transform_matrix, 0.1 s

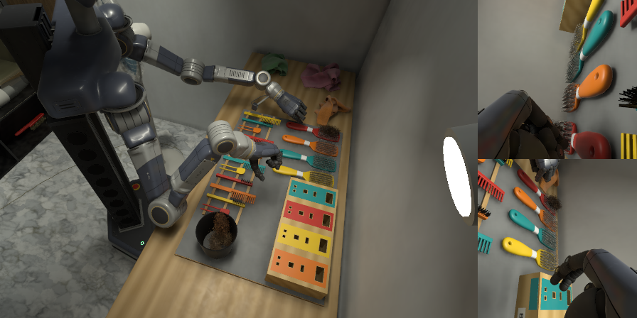R 452 -401 164, 25 -36 -90, 89 44 8, 46, tips 15 16 125, 24 77 125, 6 78 125, -10 40 66, -21 39 59. L 729 -124 57, 67 -25 -70, 0 94 -34, 0, tips 21 -44 80, 18 -45 124, 6 -44 74, -10 -40 66, -22 -38 60. Base. Camera 178 -849 850, 23 59 -78, 95 -31 4
right matrix: -0.369 0.895 0.252 0.452 0.824 0.440 -0.356 -0.401 -0.430 0.076 -0.900 0.164; gripper: 0.046; thumb: 0.015 0.016 0.125; index: 0.024 0.077 0.125; middle: 0.006 0.078 0.125; ring: -0.010 0.040 0.066; little: -0.021 0.039 0.059
left matrix: -0.744 -0.003 0.668 0.729 -0.228 0.941 -0.250 -0.124 -0.628 -0.338 -0.701 0.057; gripper: 0.000; thumb: 0.021 -0.044 0.080; index: 0.018 -0.045 0.124; middle: 0.006 -0.044 0.074; ring: -0.010 -0.040 0.066; little: -0.022 -0.038 0.060
base: 0.000 0.000 0.000

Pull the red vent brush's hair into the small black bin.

right matrix: -0.423 0.844 0.330 0.506 0.758 0.529 -0.381 -0.371 -0.496 0.089 -0.864 0.162; index: 0.024 0.078 0.125
left thumb: 0.022 -0.044 0.080; index: 0.017 -0.047 0.124; ring: -0.010 -0.040 0.067
